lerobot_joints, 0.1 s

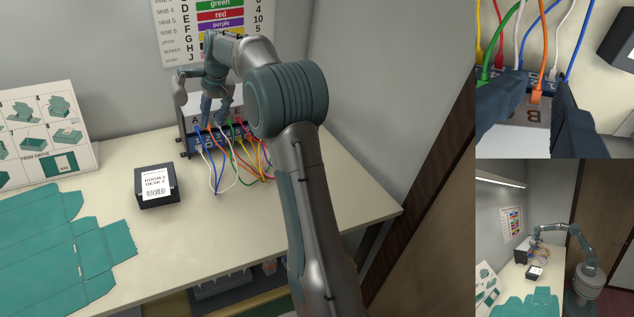R joints -5 33 71 12 67 -7, 692 105 178, 13 21 -97, -14 97 19, 31. Torso joints 35. Base. Camera -94 175 724, 73 -15 -67, -22 -97 -2
{"j1.pos": -4.9, "j2.pos": 33.3, "j3.pos": 71.4, "j4.pos": 12.2, "j5.pos": 66.9, "j6.pos": -6.6, "grip.pos": 35, "t1.pos": 35.2, "forward.pos": 0.0, "left.pos": 0.0, "turn_left.pos": 0.0}

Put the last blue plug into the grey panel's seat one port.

{"j1.pos": -3.2, "j2.pos": 27.4, "j3.pos": 79.2, "j4.pos": 8.2, "j5.pos": 62.9, "j6.pos": -7.3, "grip.pos": 65, "t1.pos": 35.2, "forward.pos": 0.2, "left.pos": 0.1, "turn_left.pos": 0.0}
